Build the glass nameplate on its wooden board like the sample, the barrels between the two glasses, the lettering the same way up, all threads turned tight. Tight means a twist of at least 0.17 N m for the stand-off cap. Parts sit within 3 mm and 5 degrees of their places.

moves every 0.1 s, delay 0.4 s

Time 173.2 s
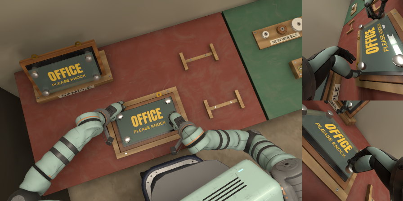C577 R529774294500600501457499590000t524546596i517546604m503551605e603769275 L474768301500600500439500421033t513484604i518438606m504438605e419707224

R502498498t489489504i498496499m501494498
Rt488486505i497499501m500495499
R502499498
Rt491488504
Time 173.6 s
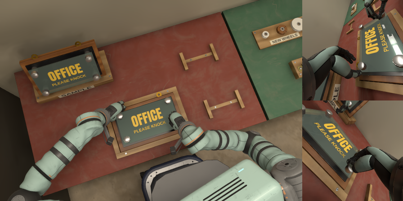C577 R529774294500600501458500591000t526544598i520545605m503550606e603770274 L474767301500600500439500421033t513484604i518438606m504438605e419707224

Rt491490503
Rt494490504i500499500m501495498
R503499498t493487504i500504500m501500498
Rt492482505i500512500m500508499
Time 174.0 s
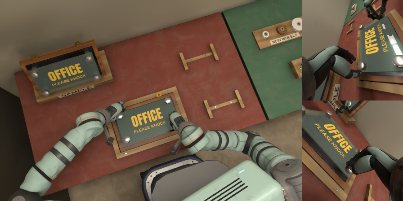C577 R529773294500600501458499591000t522539599i517547607m502551607e602769274 L474767301500600500439500420033t513484604i518438606m504438605e419707224

R503500499t492480504i500516499m500511499
R503500500t491485502i500514498m501509499
Ri500508498m501505499
R500497500t498497500
R500496499t500500501
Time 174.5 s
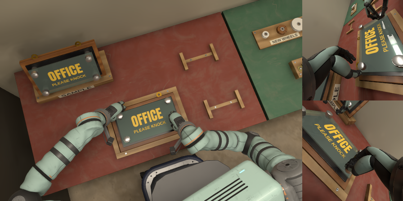C577 R529773294500600500458500591010t520529602i517550607m503554606e602770273 L474767301500600500439500420033t513484604i518438606m504438605e419707224

R501495499t501501500
R502491499
R502490499500499500500
R501493499500495500500
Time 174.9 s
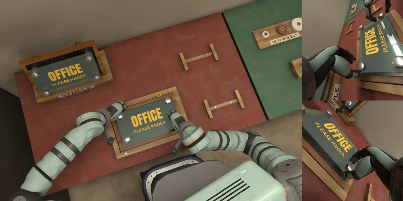C577 R529773294500600500458500591035t512515604i517562605m504563605e602770274 L475767301500600500439500421033t513484604i518438606m504438605e419707224

R501496500500491500500
R502497500500487500500e517489524
R503498500500484501500
R503498499500483501500
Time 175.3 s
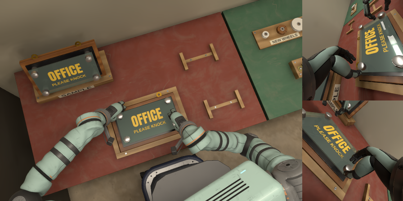C577 R529771294500600500457500590034t513516604i517563605m504563605e600770272 L474767301500600500439500420033t513484604i518438606m504438605e419707224

R503497499500482500500
R502497499500481500500
R502497500500482500500
R502498500499482500500
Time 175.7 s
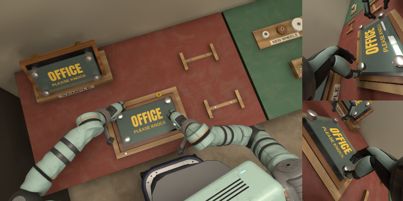C577 R530770294500600500441500580034t513516604i517563605m504563605e606766281 L474767301500600500439500420033t513484604i518438606m504438605e419707224

R502498500499481500500
R503497500500481501500
R503497499500482501500
R502497499499484500500
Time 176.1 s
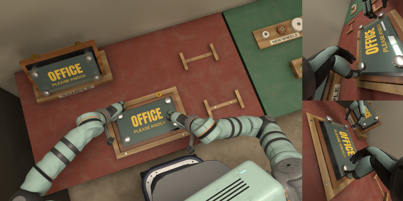C577 R530769294500600501421499561034t513516604i517563605m504563605e614760288 L474767301500600500439500420033t513484604i518438606m504438605e419707224

R501497499499487500500
R501498499500490500500
R502499500500493500500
hold
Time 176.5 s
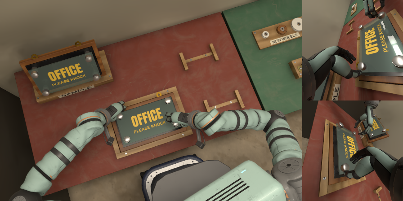C577 R531769294499600501406499535034t513516604i517563605m504563605e620756292 L475767301500600500439500420033t513484604i518438606m504438605e419707224

hold
R498498507t500498500i500501500m500501500 L504498491500499500500t499501500i500499500m500498500
R494496516 L508497481500498500500t499502500i500498500
R491495525 L511496472500496500500
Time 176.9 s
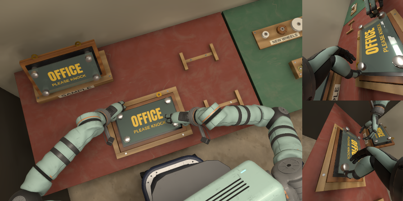C577 R531768294500600500402500520034t513516604i517563605m504563605e622753294 L474767301500600500439500420033t513484604i518438606m504438605e419707224

R489494532e488493510 L513496465500495500500t500501500
R489494533e486494509 L514496464500496500500
R490495530501501500500 L514496466500496500500
R493496523 L511497474499497500500
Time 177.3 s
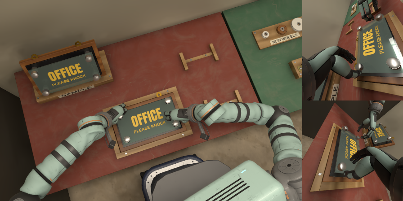C577 R530768298500600500402500519036t513515604i517563605m504563605e621752296 L476767297500600500441500420035t513484604i518437606m504437605e419706222

R495496515501500500500 L507498483499498500500
R498497508 L504498491
hold
hold
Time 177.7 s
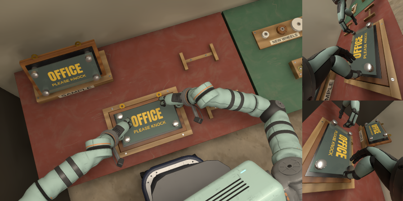C577 R525766312500600499402500520036t513515604i517564605m504564605e615749300 L482766282499600501447500416036t513485604i518436606m504436605e417704213

hold
hold
hold
L501499500
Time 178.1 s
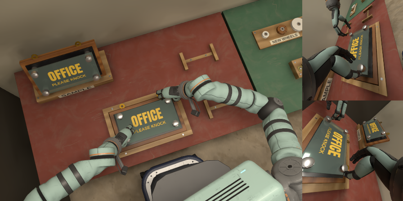C577 R523765316500600500402500520036t513514604i517564605m504564605e614747302 L484765278500600500448500415037t513485604i518436606m504436605e417704211

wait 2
R501506499t500503500i500498500m500498500 L501506499t500497500i500503500m500503500
R501513499t500504500m500499500 L501513499t500496500m500501500
R501515499t501514498i500492499m500496499 L501515499t501486498i499510498m500504499
R500515501t500501500i500499500m500499500 L503515500500500499500t500499500i500501500m500501500
R493509509t501511498i500493499m500495499 L513509504t501490498i500508498m500505499
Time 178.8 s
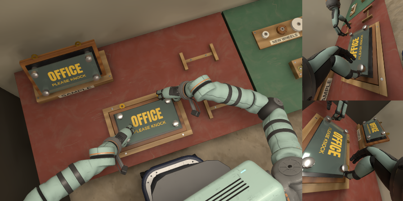C577 R523766316500600500402500520036t513515604i517564605m504564605e614747302 L484766278500600500448500415036t513485604i518436606m504436605e417704211

R486503515t502520493i500487496m500492498 L520503507t499503501i500498501m500501501
R493500504t502526492i500486496m500492498 L507500506
R500499488t501499501i500506502m500502502 L489499504
R496498479t504486504m500505502 L484498507
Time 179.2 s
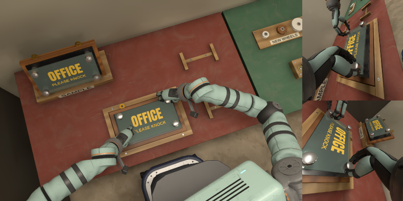C577 R523773317500600500402500520026t513521604i517559605m504561605e614750299 L485773278501600500448500415027t513480604i518442605m504439605e417709212

R492499478t506477506e493508493 L485499510t493499500
R509501476t514479504 L478499495501500501500t491497500
R529503478t522482505 L475498478t488490499
R523499499t508497501 L497498479t493493499
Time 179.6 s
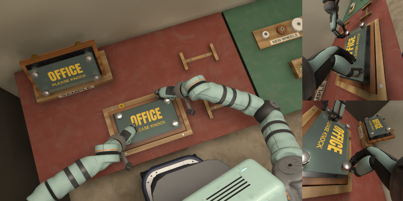C577 R520773318500600501402500520007t505534600i518552604m504556604e611750299 L486774281501600499448500415030t521483605i518441606m504440606e418712215

R507498516t500505500 L519498489t498497499
R503499520t497507499 L522499490t500499500i501506499
R508498516m499498500 L515499486i501509499
R511497511 L513499484500501500500t501501500i501506499e503524488
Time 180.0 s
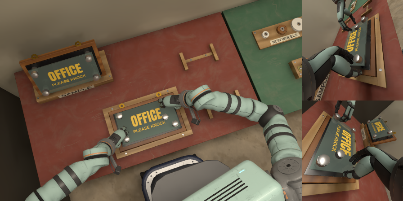C577 R526774311500600501402500519035t515512605i517559606m504559605e616753296 L477774277500600500449500414031t513482605i517437606m504440606e417706208

R500498508 L512499495i501502500m501508498e510551486
R476498506 L513498519i500499500m500508498e514552510
R469499500 L507499530i500498500m500502499
R486500491 L493499519
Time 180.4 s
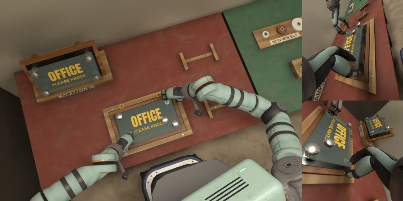C577 R528774319500600500402500519029t513518604i518560606m504560605e618751298 L485774273500600500448500414030t512481605i517441605m503434607e417709208

R499499483 L485498507m500499500
R495497481 L487498510t495499500
R499498482 L485499506
R520500483e520507490 L476499488t489492499
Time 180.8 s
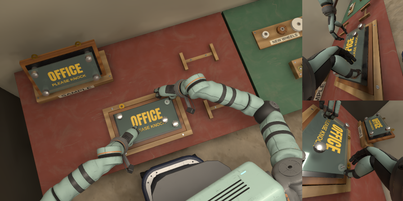C577 R520774320501600500402501519028t513519604i517560606m503559605e611750300 L488774280501600500448500415028t515482605i518441605m504442605e422727210

R528500491 L483499478t490489498
R515498508 L507498483t498496499
R506498521 L522498487t501500500
R510499525500500500500 L523499481i501507500
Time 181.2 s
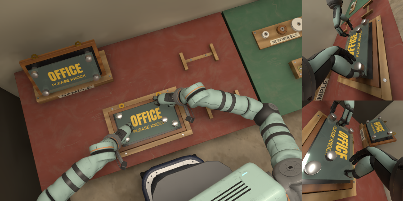C577 R521773312500600501402500520028t513519604i517560606m503559605e611752298 L481774281500600500448500415033t515486605i518441605m504441605e420723208

R504498519 L521499488i500507500
R480498510 L519499513i500503500m501508499
R470498500 L510498527i500500499m500505499
R486499490 L493499518t501500500i500499500m500501500
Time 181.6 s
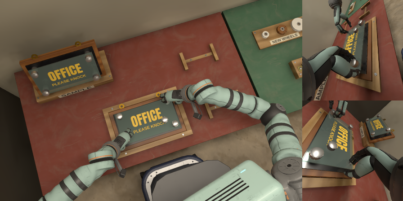C577 R527774317500600500402500519030t513519604i518562606m503560606e617751297 L483774274500600501448501414031t511480604i518437606m503435606e419720203

R498499483 L485498508
R495498481 L486498511t496499500
R499498482e498507494 L484499507t492499500
R520500484 L476499488t490494500
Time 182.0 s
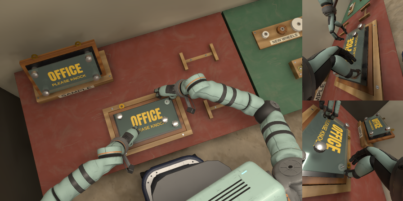C577 R520774320500600500402500519028t513519604i517560606m503560606e611750300 L488774279500600500448500415028t514482604i518442605m503441605e422727210

R528500492 L483499477500500500500t490490499
R515498508 L507498483t496496499
R505498520 L522499487t499499500i500503499
R510498524 L523499481i501507499
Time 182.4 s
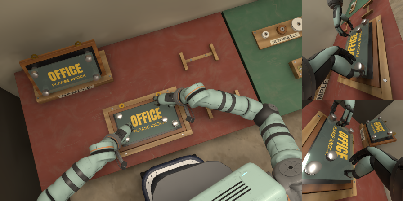C577 R521773312500600500402500519028t513519604i517560606m503560606e611752298 L481774281500600500448500415033t517486605i518441606m503441605e420723209

R504498519 L520499488i501507499
R480498510 L519498513t501500500m501508498
R470498501 L510498527t501500500i500499500m500505499
R486499491 L493499517i500499500m500501500
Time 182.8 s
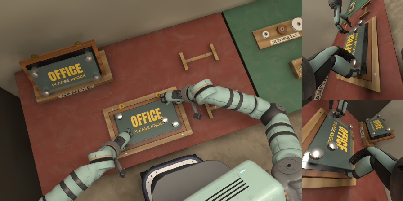C577 R527774317500600500402500519029t513519604i518561606m503560606e618751297 L483774274500600500448500414031t511481604i517437606m503435606e419720203

R498499483 L485499508
R495498481e494507494 L487498511
R500499482 L485498507
R520500483 L476500488t488493499
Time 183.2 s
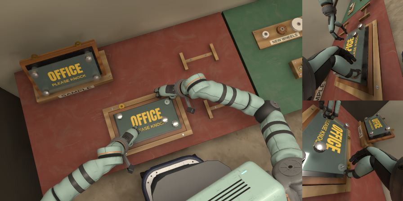C577 R520774320500600500402500519028t513519604i517560606m503560606e611750300 L488774279500600500448500415028t514482605i518441605m503441605e422727210

R529500486 L477500478t490490498
R519498491 L490498485t497496499
Lt501500500i500502500
Li500505500
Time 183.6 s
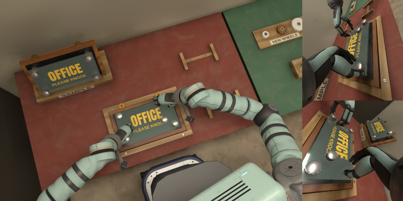C577 R521774312500600500402500520028t513519604i517560606m503560606e611752298 L481773281500600500448500414033t516486605i518441605m503441605e420723209

Li500506499
R499498505 L507498497i500507499e501508501
R497498516 L519498495
R500498523 L526498491i501507499
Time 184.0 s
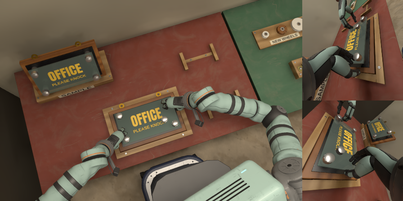C577 R527774309500600500402500520028t513519604i517560606m503559606e619753295 L476774276500600500448500414029t511480604i517436606m503441605e418716201

R510498525 L526498481i502509499
R505498518 L522498487i502512498
R480498509 L519499513i501505499m501508498
R470498500 L509499528i500498500m501505498
